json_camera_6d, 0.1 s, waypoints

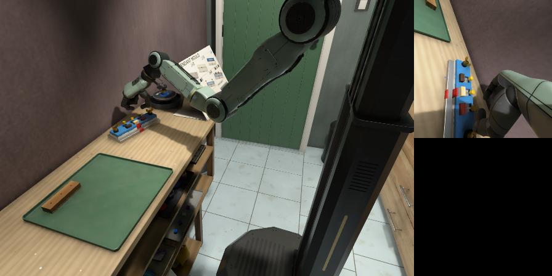R -324 -135 1161, -5 67 74, -97 14 -19, 13, tips 22 33 129, 23 78 130, 8 53 89, -13 48 79. Base. Camera 585, -2 -84 -54
{"arm": {"position": [-0.324, -0.135, 1.161], "rotation": [0.235, 0.731, -0.640, -0.971, 0.141, -0.194], "gripper": 0.013, "thumb": [0.022, 0.033, 0.129], "index": [0.023, 0.078, 0.130], "middle": [0.008, 0.053, 0.089], "ring": [-0.013, 0.048, 0.079]}, "base": [0.000, 0.000, 0.000]}

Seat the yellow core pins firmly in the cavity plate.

{"arm": {"position": [-0.325, -0.135, 1.161], "rotation": [0.224, 0.728, -0.648, -0.973, 0.133, -0.187], "gripper": 0.011, "thumb": [0.022, 0.035, 0.129], "index": [0.023, 0.077, 0.130], "middle": [0.008, 0.052, 0.090], "ring": [-0.013, 0.048, 0.080]}, "base": [0.000, 0.000, 0.000]}
